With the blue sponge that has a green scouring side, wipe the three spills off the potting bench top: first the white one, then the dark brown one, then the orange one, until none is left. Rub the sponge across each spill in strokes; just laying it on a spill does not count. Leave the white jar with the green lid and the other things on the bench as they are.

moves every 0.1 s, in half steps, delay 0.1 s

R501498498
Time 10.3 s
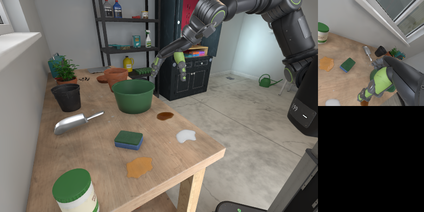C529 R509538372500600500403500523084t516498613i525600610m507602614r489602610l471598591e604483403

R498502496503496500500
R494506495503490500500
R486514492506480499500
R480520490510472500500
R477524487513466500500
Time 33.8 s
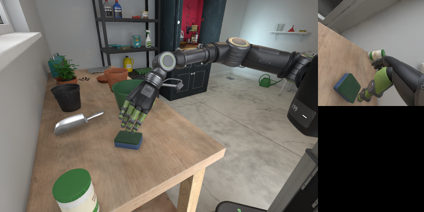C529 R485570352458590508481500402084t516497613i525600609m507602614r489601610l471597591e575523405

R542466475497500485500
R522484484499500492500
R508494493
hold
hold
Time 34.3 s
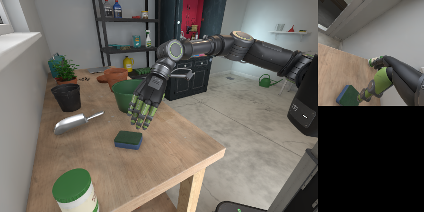C529 R492564348466594507481500402084t516497613i525600609m507602614r489601610l471597591e577518406

hold
hold
hold
hold
hold
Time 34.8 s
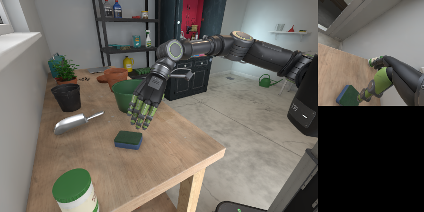C529 R492564348466594507481500402084t516497613i525600609m507602614r489601610l471597591e577518406

hold
hold
hold
hold
hold
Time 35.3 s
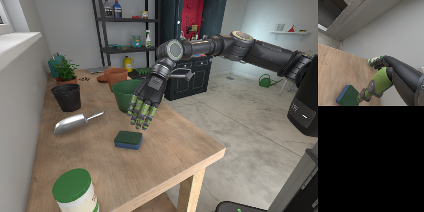C529 R492564348466594507481500402084t516497613i525600609m507602614r489601610l471597591e577518406

hold
hold
hold
hold
hold
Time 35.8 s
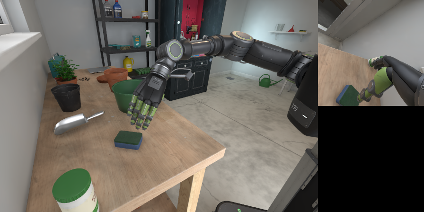C529 R492564348466594507481500402084t516497613i525600609m507602614r489601610l471597591e577518406

done
